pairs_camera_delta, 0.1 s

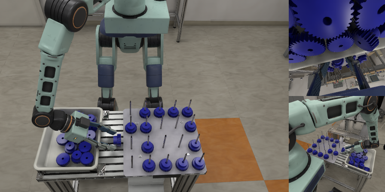R -136 175 941, 74 40 54, -6 -77 64, 61. Base. Camera 871, 4 -64 -76

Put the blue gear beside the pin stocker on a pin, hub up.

position x=+0 y=+0 z=+0 rotation rx=+0.0 ry=-0.1 rz=+0.0 grip=-37 | base forward=+0 left=+0 turn_left=+0.0
